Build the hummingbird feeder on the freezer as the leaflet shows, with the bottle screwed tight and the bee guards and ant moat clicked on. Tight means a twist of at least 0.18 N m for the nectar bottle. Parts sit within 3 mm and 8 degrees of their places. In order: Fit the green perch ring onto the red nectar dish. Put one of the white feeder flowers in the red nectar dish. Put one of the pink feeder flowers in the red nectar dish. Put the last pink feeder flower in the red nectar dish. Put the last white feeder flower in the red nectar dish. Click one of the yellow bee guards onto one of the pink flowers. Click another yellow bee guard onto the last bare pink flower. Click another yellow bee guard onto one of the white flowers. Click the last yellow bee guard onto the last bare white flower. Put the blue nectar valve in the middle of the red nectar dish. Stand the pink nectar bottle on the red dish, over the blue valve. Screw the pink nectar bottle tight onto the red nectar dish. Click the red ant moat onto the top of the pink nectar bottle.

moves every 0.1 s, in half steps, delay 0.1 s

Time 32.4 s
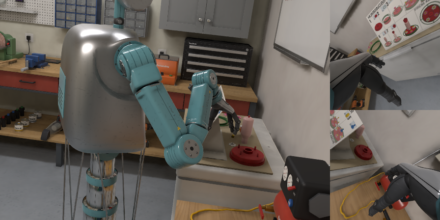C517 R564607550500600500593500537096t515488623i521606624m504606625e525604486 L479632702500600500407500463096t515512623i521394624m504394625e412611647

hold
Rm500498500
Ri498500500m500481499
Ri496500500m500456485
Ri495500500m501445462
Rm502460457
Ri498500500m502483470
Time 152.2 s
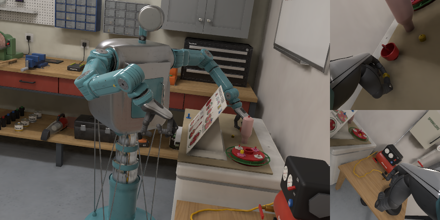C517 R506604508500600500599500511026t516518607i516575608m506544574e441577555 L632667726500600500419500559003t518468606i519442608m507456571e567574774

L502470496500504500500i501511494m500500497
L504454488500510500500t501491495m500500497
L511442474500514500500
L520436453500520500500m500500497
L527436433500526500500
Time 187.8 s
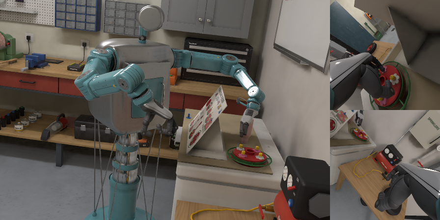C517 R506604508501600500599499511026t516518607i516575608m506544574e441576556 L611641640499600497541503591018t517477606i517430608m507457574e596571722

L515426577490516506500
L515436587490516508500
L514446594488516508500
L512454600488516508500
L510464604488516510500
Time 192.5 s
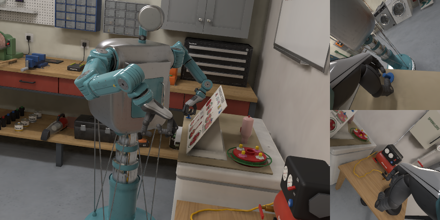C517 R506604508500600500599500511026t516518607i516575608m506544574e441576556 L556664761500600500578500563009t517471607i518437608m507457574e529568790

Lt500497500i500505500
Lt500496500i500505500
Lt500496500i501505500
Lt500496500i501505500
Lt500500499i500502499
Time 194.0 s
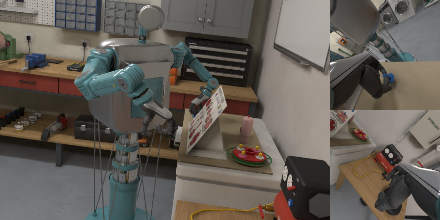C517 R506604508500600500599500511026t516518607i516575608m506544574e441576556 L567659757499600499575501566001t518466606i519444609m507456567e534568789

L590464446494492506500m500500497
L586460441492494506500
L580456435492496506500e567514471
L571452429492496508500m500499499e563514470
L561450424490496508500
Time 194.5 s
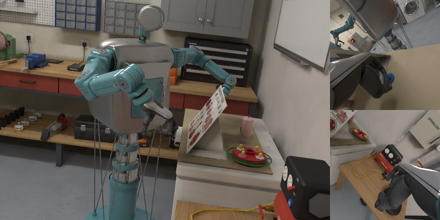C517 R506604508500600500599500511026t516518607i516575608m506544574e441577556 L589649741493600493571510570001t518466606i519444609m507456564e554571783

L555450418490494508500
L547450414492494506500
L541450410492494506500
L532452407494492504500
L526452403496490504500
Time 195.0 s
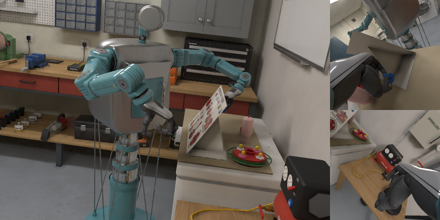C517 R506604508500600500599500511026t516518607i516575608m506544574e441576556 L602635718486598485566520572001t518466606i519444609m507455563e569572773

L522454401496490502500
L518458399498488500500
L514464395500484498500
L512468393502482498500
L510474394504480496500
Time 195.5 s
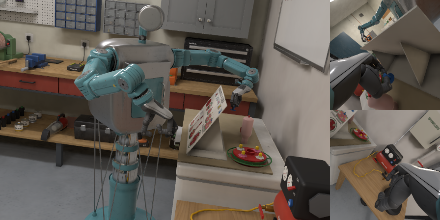C517 R506604508500600500599500511026t516518607i516575608m506544574e441576556 L607624690487598483557521579001t518466606i519444609m507455563e579570764

L508480392506480494500
L508486390508478494500
L510494388508478496500
L512504387510476494500e539482422
L514516391510476494500e535480417
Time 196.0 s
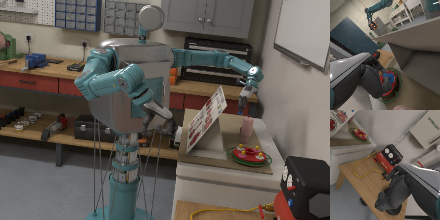C517 R506604508500600500599500511026t516518607i516575608m506544574e441576556 L610620661494599489541513590001t518466606i519444609m507455563e589568749

L516528395510476494500e531488411
L518542399510476496500e524496407
L522558407510478496500e518504403
L523570419508480498500e512510403
L522582437506480498500e505524422
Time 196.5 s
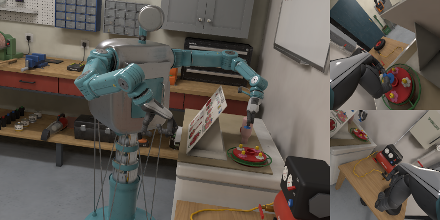C517 R506604508500600500599500511026t516518607i516575608m506544574e441576555 L615630634499600498522503597001t518466606i519444609m507455563e596565724

L520582457504484498500
L513568477502488498500
L508548492
L504526500500496498500
hold
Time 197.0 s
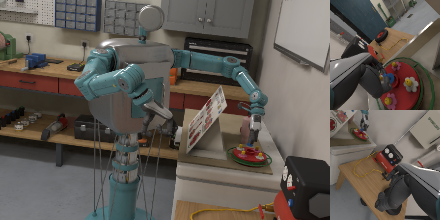C517 R506604508500600500599500511026t516518607i516575608m506544574e441576556 L618647625500600500511500599001t518466606i519444609m507455563e597572710

hold
hold
L500502500
L502506498
L504508496
L504510494
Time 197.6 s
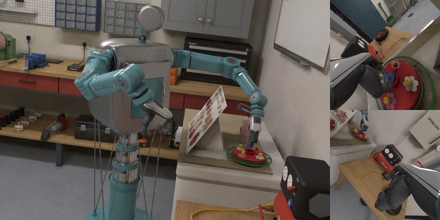C517 R506604508500600500599500511026t516518607i516575608m506544574e441576556 L618648625500600500511500599001t518466606i519444609m507455563e597573709

L504510496
L502510498
L500512498500502500500
L502512498
L502512498
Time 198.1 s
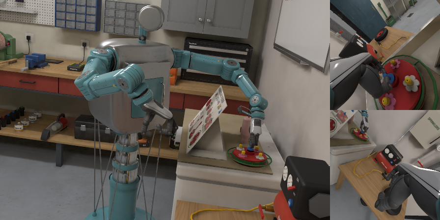C517 R506604508500600500599500511026t516518607i516575608m506544574e441576556 L619651624500600500511500599001t518466606i519444609m507455563e596575707

L500512500
L500512500
L500510500
L500512500
L500512500
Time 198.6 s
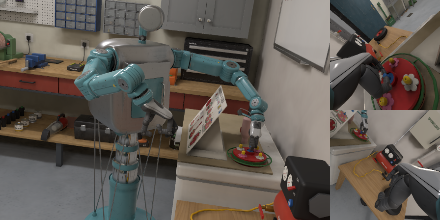C517 R506604508500600500599500511026t516518607i516575608m506544574e441576556 L619654624500600500512500599001t518466606i518444609m507455563e596577706

L500512500
L500510500
L500508500
hold
L500500500
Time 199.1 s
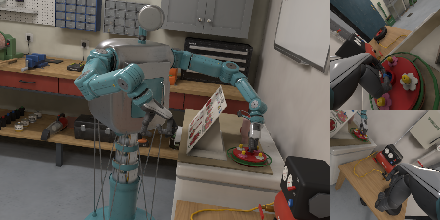C517 R506604508501600500599500511026t516518607i516575608m506544574e441576556 L619656624500600500511500599001t518466606i519444608m507455563e596579706

hold
hold
hold
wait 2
Lt500497498i501506496
Lt500499500i500502499
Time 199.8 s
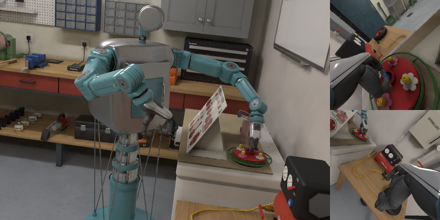C517 R506604508500600500599500511026t516518607i516575608m506544574e441576556 L619656624500600500511500599001t518466606i518444609m507455563e596579706

Lt500501500i500499500
Li500499500
Lt500502500i500498500
Lt500503500i500498500
Lt500506500i499494500m500500501
Lt500508500i499490499m500501505
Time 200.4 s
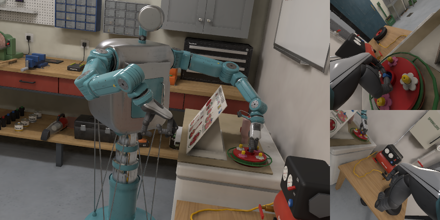C517 R506604508500600500599500511026t516518607i516575608m506544574e441576556 L619656624500600500511500599005t518469607i518442609m507455563e596579706

Lt500504500i499492499m500502507
Lm500501507
L500498500t500499500m499500506
L500484500
L500464502
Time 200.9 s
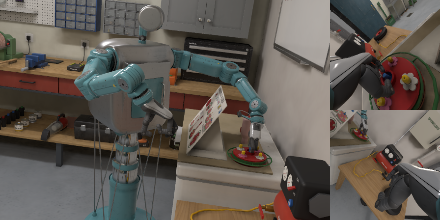C517 R506604508500600500599500511026t516518607i516575608m506544574e441576556 L619656624500600500511500599015t518475607i517432608m506457572e596579706

L500436506500504500500m500500501
L501416514500508500500
L503408530500510500500e505452536
L506410548500512500500
L509418568500512500500
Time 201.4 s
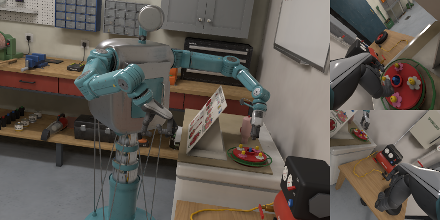C517 R506604508501600500599500511026t516518607i516575608m506544574e441576556 L620638627500600500516500599015t518474607i517432608m506457574e597570712

L511432584500510502500
L514448596502510502500
L514458600502512500500
L514470604500512500500
L512478606500512502500
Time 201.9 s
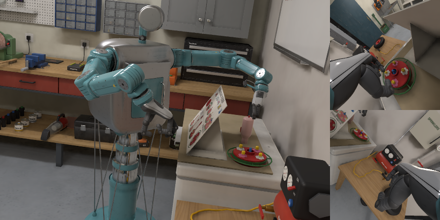C517 R506604508501600500599499511026t516518607i516575608m506544574e441576556 L623621650501600500526500597015t518474607i517432608m506457574e595565732

L514488604502510502500
L512498594502510500500
L509514568500508500500
L506524542
L505520520502502502500
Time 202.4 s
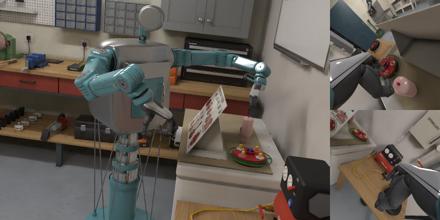C517 R506604508501600500599499511026t516518607i516575608m506544574e441576556 L626619674501600499535500594015t518474607i517432608m506457574e589567748

hold
hold
hold
hold
Lt500501503i500497505m500500504
Lt500510512i500486514m499496520
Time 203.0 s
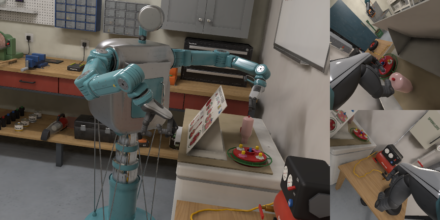C517 R506604508500600500599500511026t516518607i516575608m506544574e441576556 L626622677500600500536500593015t518474607i517432608m506457574e589567748

Lt500524517i501472516m499479540
Lt499531513i504470510m500446545
Lt500527504i505482502m501447528
Lt498515499i506491499m501461509
Lm501482500
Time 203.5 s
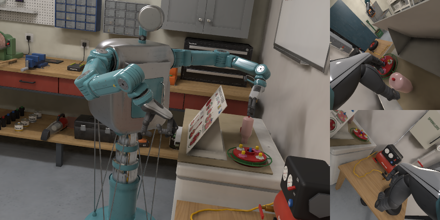C517 R506604508500600500599500511026t516518607i516575608m506544574e441576556 L626622677500600500536500593086t517506625i520397625m505412625e589567748

Li502496499
hold
L498502500t500499501i500502501m500502500
L496514502t500493501i500508501m500508500
L496528502t500490501i500509501m500506500e498498504
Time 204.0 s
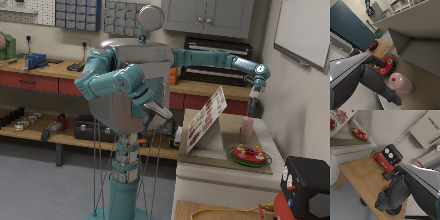C517 R506604508500600500599500511026t516518607i516575608m506544574e441576556 L626622677500600500536500593096t515512623i524395625m506395625e589567748

L496538502t500494502i500502500m500502500
L498540502t500500501i500500499m500501500
L498544502t499500500i500503500m500505500
L500542500
L500532500500500498500t500499499
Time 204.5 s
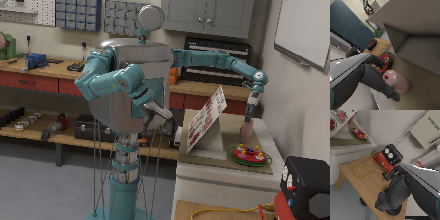C517 R506604508500600500599500511026t516518607i516575608m506544574e441576556 L625631678500600500536500593087t515505625i524403625m506402625e589568748

L500522500t500498499
L500512500t501500500m500501500
Lt500495501i500503500m500503500
Lt500498500i500499500m500501500
Lt500494500i500501500m500502500
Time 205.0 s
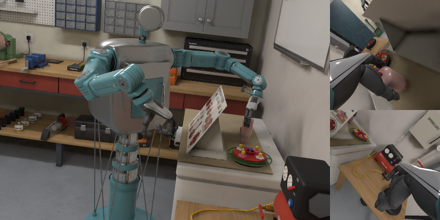C517 R506604508500600500599500511026t516518607i516575608m506544574e441576556 L625637677501600500536500593081t515502625i524406626m506406625e589570748

Lt500501500i500501500m500502500
Lt500497500i500504500m500505500
Li500504500m500505500
Li500504500m500505500
Lt500498500i500504500m500505500
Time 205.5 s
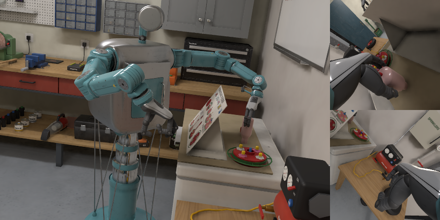C517 R506604508500600500599500511026t516518607i516575608m506544574e441576556 L625637677501600500536500593070t515497625i524410626m506412625e589570748

Lt500497500i500504500m500505500
Li500504500m500505500
Lt500497500i500504500m500505500
Lt500497500i500504500m500505500
Li500504500m500505500
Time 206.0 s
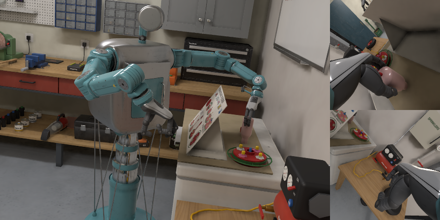C517 R506604508500600500599500511026t516518607i516575608m506544574e441576556 L625637677501600500536500593060t515493625i524416626m506420625e589570748

Lt500497500i500505500m500505500
Lt500497500i500505500m500505500
Lt500497500i500505500m500502500
Lt500501500i500505500m501500500
Li500505500
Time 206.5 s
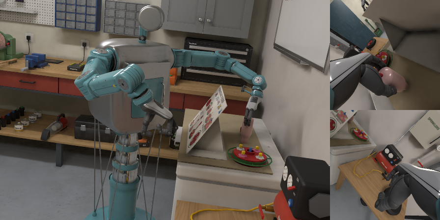C517 R506604508500600500599500511026t516518607i516575608m506544574e441576556 L625636677501600500536500593052t516491625i524424626m506424626e589570748

Lt500497499i500502499m500502499
Lt500485499i500505499m500507498
Lt501475497i499509498m499511497
Lt502473496i499512498m499513497
L500492500m499513496
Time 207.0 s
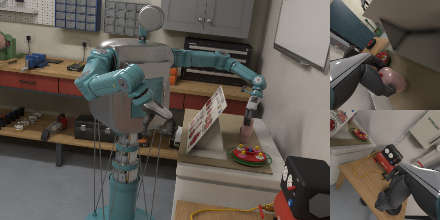C517 R506604508500600500599500511026t516518607i516575608m506544574e441576556 L625637677501600500536500593048t515489625i524425625m506425625e589570748

L500482500t502473495i498515497m500515496
L500470500
L500458500500502500500
L500442494500508500500
L497432486500514502500
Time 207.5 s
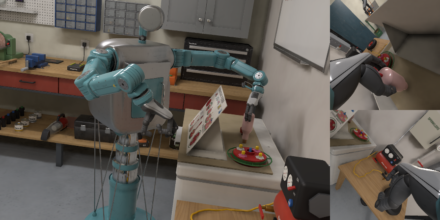C517 R506604508500600500599500511026t516518607i516575608m506544574e441576556 L625629678501600500537500593047t515489625i524426625m506426625e589569749

L495436470500518502500
L494448456500518500500e517476461
L494466456500514500500e515478461
L495478464500510500500e513490465
L495490478
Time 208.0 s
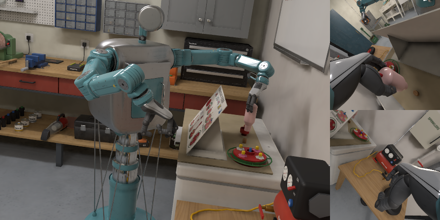C517 R506604508500600500599500511026t516518607i516575608m506544574e441577556 L624616669500600500550500587047t515489625i524426625m506426625e592564741

hold
hold
hold
B502497498
B510489493
L500500498 B520478485
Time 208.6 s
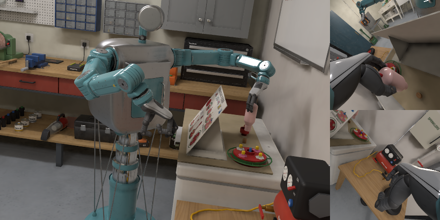C517 R506603508500600500599500511026t516518607i516575608m506544574e440576555 L623615666500600500551500586047t515489625i524426625m506426625e593564738

B529468479
B532464476
B530466477
B524473482
B514484490
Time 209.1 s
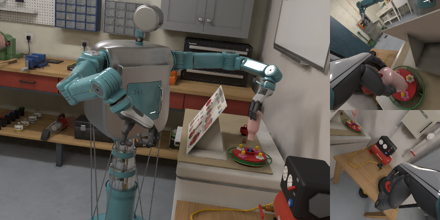C517 R490604483500600500600500503026t516518607i516575608m506544574e429576536 L620615632500600500558500582047t515489625i524426625m506426625e595564707

hold
hold
hold
hold
hold
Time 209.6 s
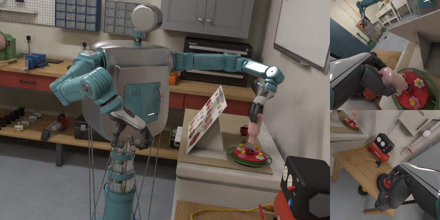C517 R487603479501600500600499502026t516518607i516575608m506544574e426576531 L619615625500600500559500581047t515489625i524426625m506426625e595564699

hold
hold
hold
hold
hold
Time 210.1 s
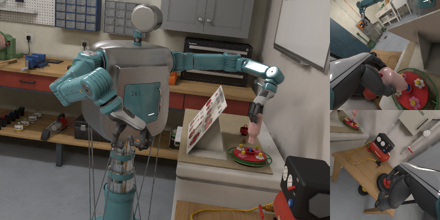C517 R486604478500600500600500502026t516518607i516575608m506544574e426576531 L618615625500600500559500581047t515489625i524426625m506426625e595564699

L500504500
L500508498
L499510496
L499510496
L500512498
